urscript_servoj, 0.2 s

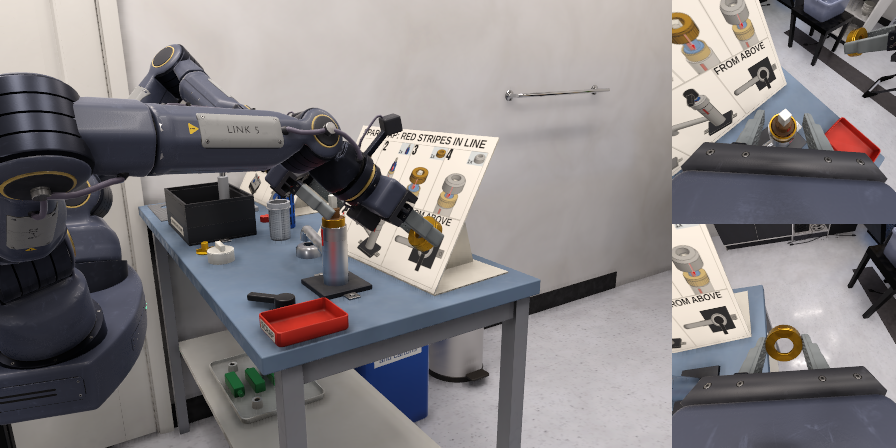R joints 60 41 76 97 -82 37 -150, 616 -297 158, 75 13 -65, 17 -99 0, 49. L joints -1 40 45 104 84 -37 69, 536 -76 153, 66 -40 -64, -52 -85 0, 55. Torso joints 462. Base. Camera 321 -995 377, 23 94 -26, 97 -24 -4
servoj([1.0425, 0.7128, 1.3187, 1.7012, -1.4331, 0.6542, -2.6172]) # right
rq_move(141) # right
servoj([-0.0195, 0.7048, 0.7928, 1.8164, 1.4679, -0.6431, 1.2113]) # left
rq_move(128) # left
set_torso([0.462])
set_base([0.000, 0.000, 0.0000])

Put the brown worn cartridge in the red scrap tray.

servoj([1.0444, 0.7110, 1.3194, 1.7038, -1.4330, 0.6536, -2.6156]) # right
rq_move(163) # right
servoj([-0.0188, 0.7051, 0.7929, 1.8139, 1.4727, -0.6434, 1.2051]) # left
rq_move(221) # left
set_base([0.000, 0.000, -0.0002])
